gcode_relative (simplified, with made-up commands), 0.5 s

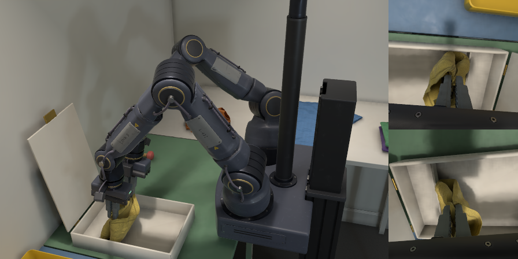R 439 175 134, 12 14 -98, -99 0 -12, 6. L 440 292 134, 13 -2 -99, 99 0 13, 6. Base. Camera -115 1131 984, 28 -82 -50, -95 -30 -3

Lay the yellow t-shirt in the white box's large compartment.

T1 G91 G1 X-28.3 Y2.2 Z-32.2 A-0.2 B-0.9 C-0.4 S6.9
T2 G91 G1 X-29.2 Y1.6 Z-32.0 A0.5 B-1.3 C0.1 S6.5
